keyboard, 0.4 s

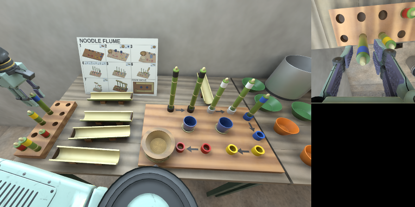R -509 383 373, 0 100 0, -13 0 -99, 40. Base. Head -8 48. Camera 519, 0 74 67, 100 0 0

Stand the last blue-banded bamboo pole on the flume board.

> l1 x40
